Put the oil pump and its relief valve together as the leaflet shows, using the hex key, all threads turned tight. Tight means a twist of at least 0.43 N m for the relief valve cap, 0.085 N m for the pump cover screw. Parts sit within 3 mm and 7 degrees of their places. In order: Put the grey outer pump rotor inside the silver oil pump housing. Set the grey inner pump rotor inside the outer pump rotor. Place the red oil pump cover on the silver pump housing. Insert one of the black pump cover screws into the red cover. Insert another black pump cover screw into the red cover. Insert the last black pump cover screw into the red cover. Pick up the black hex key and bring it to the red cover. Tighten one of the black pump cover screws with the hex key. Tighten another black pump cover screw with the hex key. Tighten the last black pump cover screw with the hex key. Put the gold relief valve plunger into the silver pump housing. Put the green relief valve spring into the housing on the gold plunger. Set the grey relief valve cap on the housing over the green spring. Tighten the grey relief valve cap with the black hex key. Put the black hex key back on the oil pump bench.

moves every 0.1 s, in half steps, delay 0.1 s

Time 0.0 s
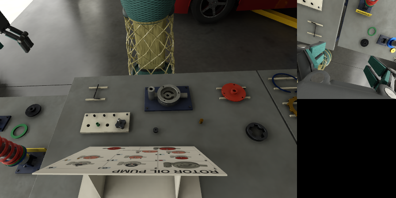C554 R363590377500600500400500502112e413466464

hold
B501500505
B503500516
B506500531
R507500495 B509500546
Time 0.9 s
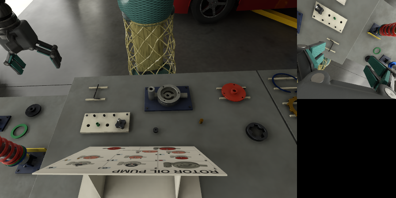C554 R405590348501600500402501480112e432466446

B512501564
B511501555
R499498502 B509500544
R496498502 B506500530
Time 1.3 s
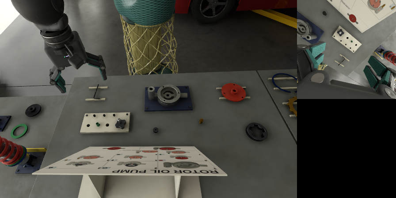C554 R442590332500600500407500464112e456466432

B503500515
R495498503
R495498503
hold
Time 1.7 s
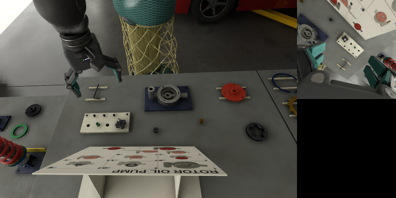C554 R454590328500600500409500459112e463466428

hold
hold
hold
R513504500500500500480
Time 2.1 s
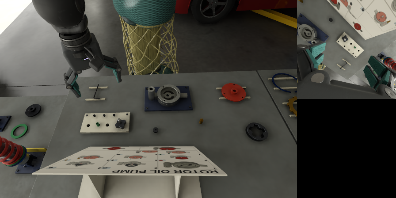C554 R454590328500600500409500459112e462466428

R531510497
R559518494
R583526493
R603534494
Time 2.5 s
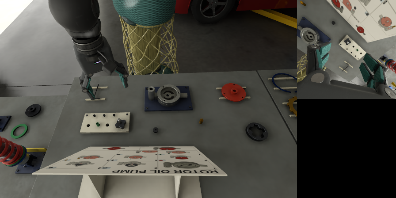C554 R463593327500600500409501459092e466467427

R613538491500502500500
R617540489
R616540491
R617540492e574538488
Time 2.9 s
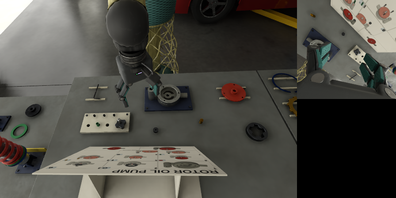C554 R484601325500600501408500460092e480474424

R616538491
R618538491
R617540489498502499500
R617540489
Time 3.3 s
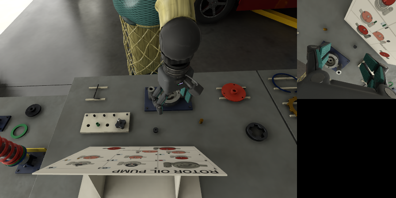C554 R513611323500600501408500460092e496483421

R614538490
R614538490
R616540491e563562492
R614540490
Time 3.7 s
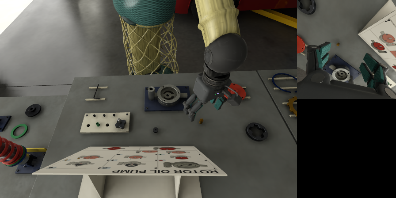C554 R539619320500600500408500461092e510495418

R616540491498502499500
R616540491e538570482
R615538488e530574476
R613538488e529580477
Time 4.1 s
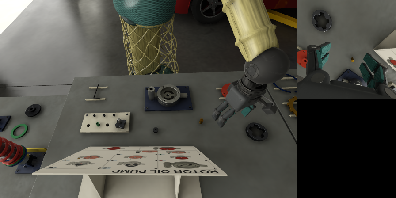C554 R562627318500600500408500461092e522511416

R614540490e526590475
R606540490e528596479
R593538490498502499500
R566534492
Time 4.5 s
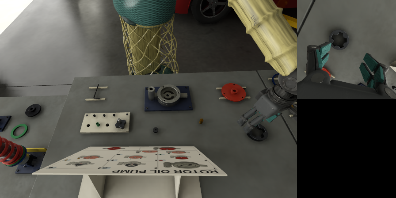C554 R589637316499600501408500462092e529531411

R541526494
R518514497
R504506498
R503502500
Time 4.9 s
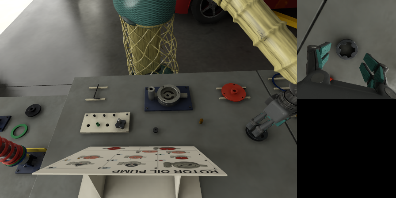C554 R597642315500600500407500462092e533546409

hold
R498500499
hold
hold
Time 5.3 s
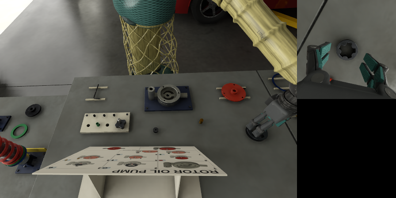C554 R597643315500600500407500462092e533546409

hold
R502498501
hold
hold
hold
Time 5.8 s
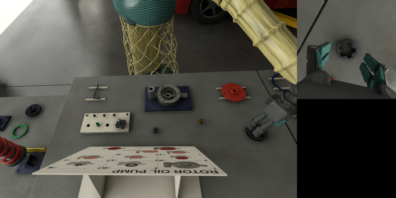C554 R597642315500600500407500462092e533546409

R500508500
R500518500
R498528499
R498534499
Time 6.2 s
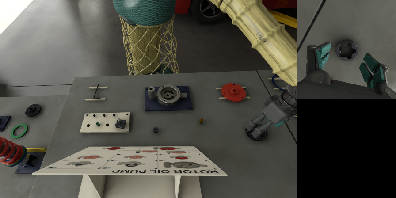C554 R597645315500600500407500462092e533547409

R498534499
R500530500
R500520500
R500510500
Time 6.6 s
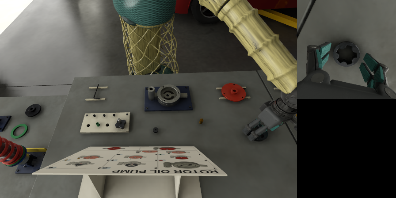C554 R597652314500600500407500462092e533552407

hold
hold
hold
R502500501502500501474
hold
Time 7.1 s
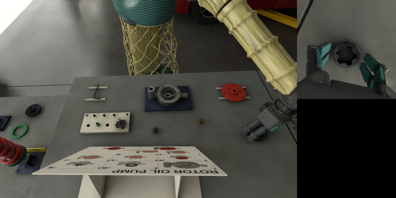C554 R597653314500600500407500462092e533553407

hold
hold
hold
hold
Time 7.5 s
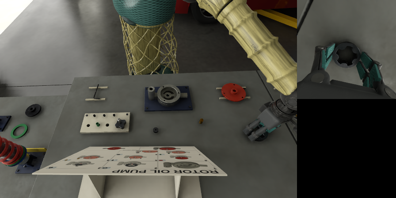C554 R597653315499600501407500462075e533555407

R500498500
R499494502
R500484500
R500472500
R493462505500498500500
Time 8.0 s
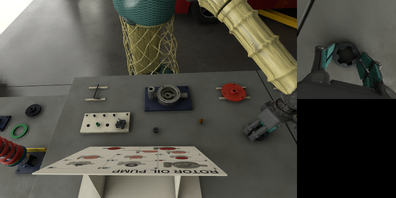C554 R597651314499600501407500462075e533554407

R483456512500494500500
R461456523500490500500
R434462537500484500500
R413468547500478500500
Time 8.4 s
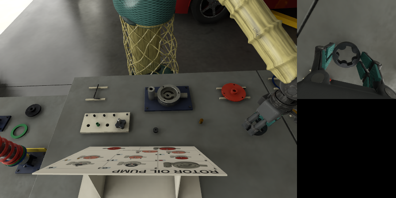C554 R591643318500600500410500457075e532540410

R399472555502476501500
R395476556502476501500
R397478558502474501500
R394478558502474501500
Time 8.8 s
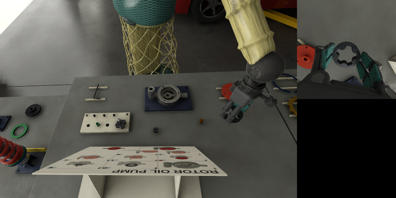C554 R572638328500600499418500443075e523513415

R392478557502474501500
R392478557503474503500
R393478555503474503500
R393478555502474501500
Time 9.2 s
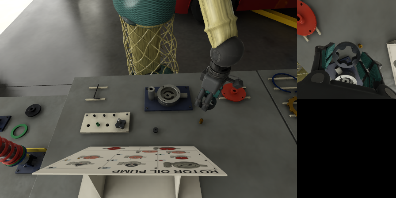C554 R546634343500600500433500426075e509493419

R394478558502474501500
R396482555502476501500
R404488551502478501500e432456514
R422502542502480501500e447472506
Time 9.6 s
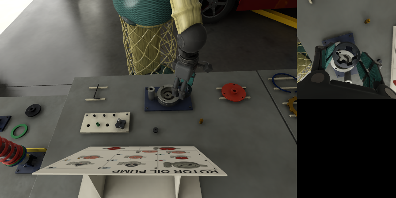C554 R523630355500600500448500415075e491479422

R446520528502486501500e468494492
R467532515502492501500e487510484
R488536506
R499528502
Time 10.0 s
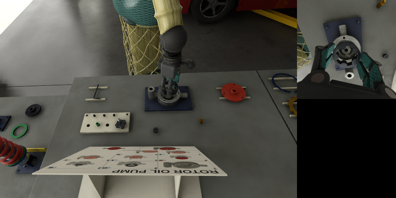C554 R512635361500600500456500410075e483476422

R502514501
hold
hold
R500502500
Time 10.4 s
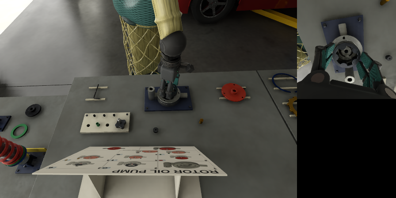C554 R512638361500600500456500410075e484479419

R502506501
R500508503
R500510503
R500510503500502500500
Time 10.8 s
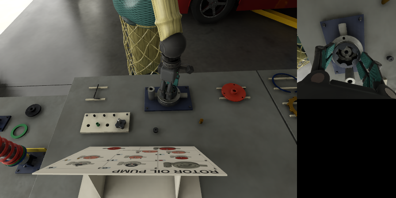C554 R512640361500600500456500410075e484480419

R500508503500506500500
R502506501500510500500
R500504500499516502500
R500502500499520502500
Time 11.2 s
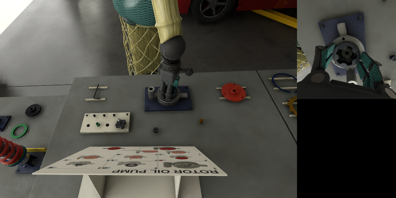C554 R512642361500600500451500413075e486481418

R500502503500522500500
R499504502500516500500
R500504500500510500500
R500504500
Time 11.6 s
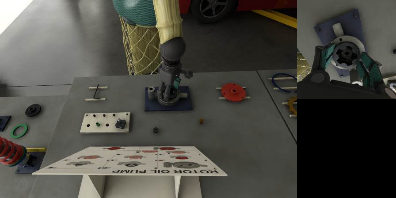C554 R512643361499600500440500420075e489482419

R502502501
hold
hold
hold
R499500502500500500511
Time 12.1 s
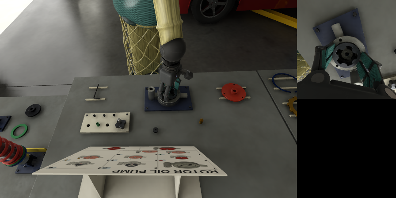C554 R512644361499600500439500421075e490483418

hold
hold
hold
R500494500
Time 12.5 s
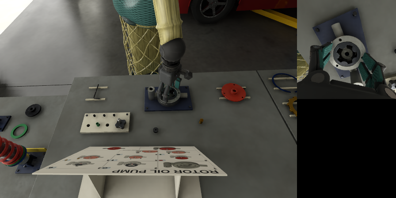C554 R512644362499600500439500421086e490483418

R500482500
R498466499
R494452495
R479450485
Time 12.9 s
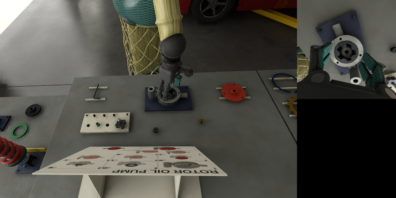C554 R512639361499600500439500421086e489480420

R461462471500498500500
R445478460500496500500
R432492450500496500500
R426498445500496500500
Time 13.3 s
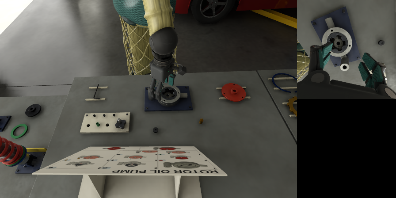C554 R502632354500600500440500420086e480476421

R423500445502496501500
R425498444500496500500
R426500445500496500500e451516475
R425500447500496500500
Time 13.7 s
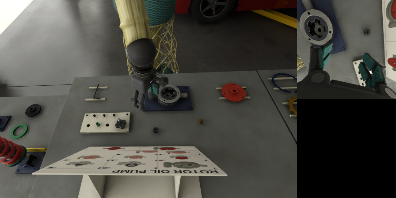C554 R485631342500600501443501418086e467479414

R425502447499496502500
R428504446499496502500
R432506450499496502500
R446508461500496500500
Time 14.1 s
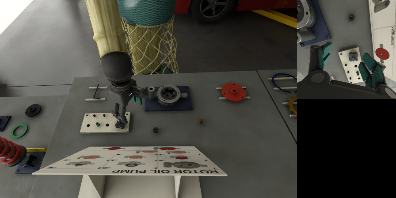C554 R469632330500600501446501416086e455484408

R463512475
R480512486
R494506495
R500502500
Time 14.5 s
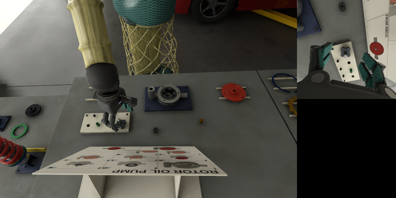C554 R461635325500600501447501415086e448488404

R502500501
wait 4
R502498501
hold
hold
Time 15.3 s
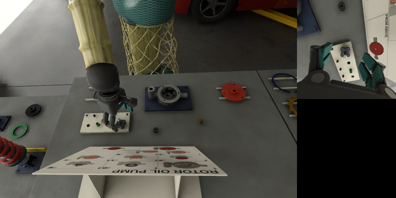C554 R461635325500600501447501415086e449488404

R502508501500500500460
R503516503498500499460
R500528503498500499460
R499534502500500500470
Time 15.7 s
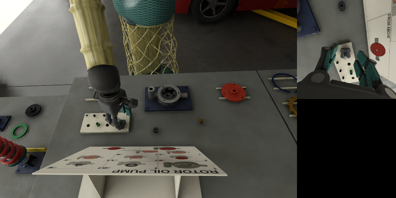C554 R462638325500600500447500415044e449489404

R502534501
R503530500
R502520501
R499510502
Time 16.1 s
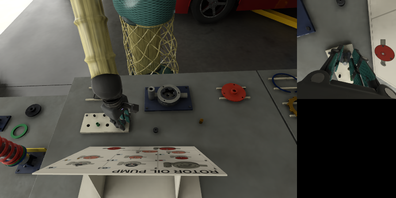C554 R462645325500600501447501415028e449494400

hold
hold
hold
R502500501500500500472
hold
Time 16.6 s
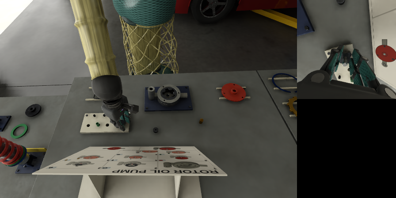C554 R462646325500600501447501415028e449495400

hold
hold
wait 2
R502496501
R502492501
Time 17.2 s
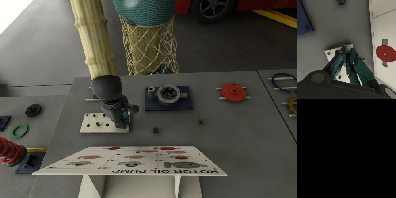C554 R462646325500600501447501415012e449495400

R502484501
R502472501
R506462502500502500500
R517458504500504500500
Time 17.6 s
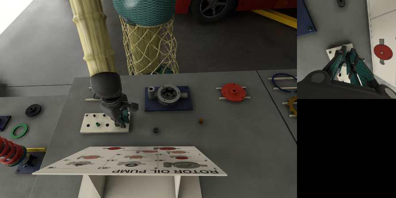C554 R462642325500600501447501415012e449493401

R538462510499508502500
R560470518500514503500
R577478526502518501500
R584482532500522500500
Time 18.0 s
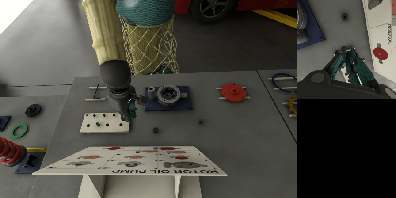C554 R472635328500600501440500420012e455487405

R585484538500522500500
R583486544500522500500
R579486549501522498500
R575488553501522498500
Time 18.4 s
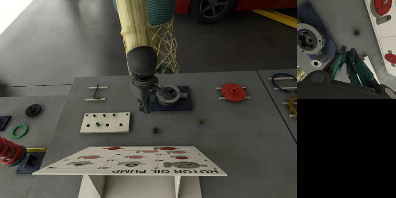C554 R488632335500600500428500430012e471483412

R571490558500522500500e570480541
R570492562500522500500e570482544
R562498563500520500500e558486539
R550508559500518500500e549492532
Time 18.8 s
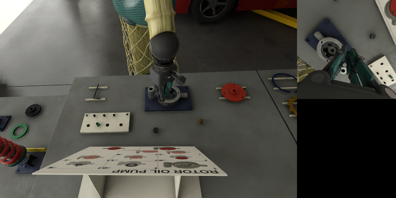C554 R506630349500600500416500445012e486478421

R536516545501514498500e536500519
R523520529501508498500e522506505
R511516514
R503510505
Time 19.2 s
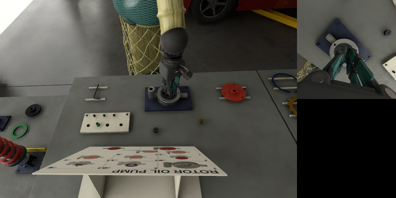C554 R513634358500600500412500453012e494478425

R502504501
R500500500
hold
hold
R499498502500502500500
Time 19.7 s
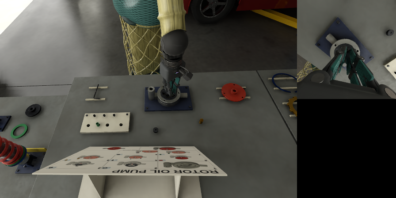C554 R513635358500600500412500453012e495479425

hold
R500500500
R500504500
R500508500
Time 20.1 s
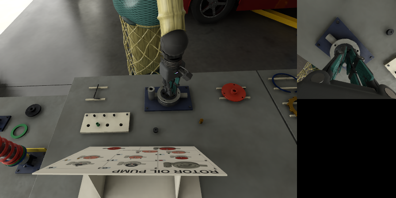C554 R513635358501600500411501454012e495479425

R500510500
R500506500
R502504501
R502504501
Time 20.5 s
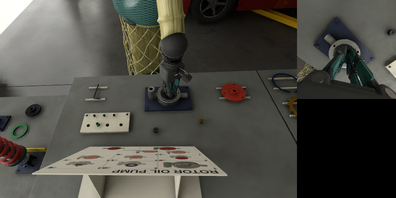C554 R513637358501600500411501454012e495480423

R500504500
R500506500
R499512502
R499512502
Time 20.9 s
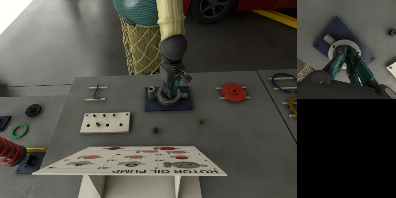C554 R513639358501600500411501454012e495481423

R502510501
R502506501
R500504500
hold
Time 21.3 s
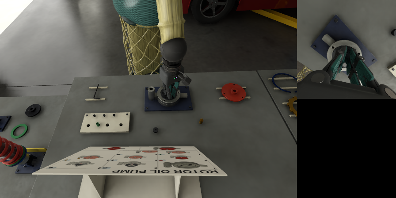C554 R513642358500600500411500454012e496483421

hold
hold
R502498501
R502500501500500500530
hold
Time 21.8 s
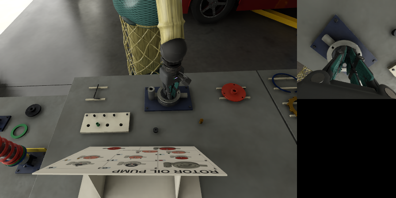C554 R513642358501600500411501454012e496483421

hold
hold
R500492500
R500482500
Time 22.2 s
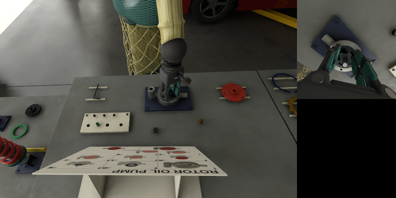C554 R513642358501600500411501454042e496483421

R504470501500498500500
R514456501500494500500
R536456503500484500500
R565468506500472500500
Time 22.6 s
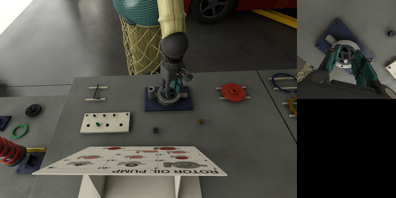C554 R514636358501600500412501452042e495479424

R588488509502460501500
R605502508500452500500
R612512508500450500500
R611516510500450500500
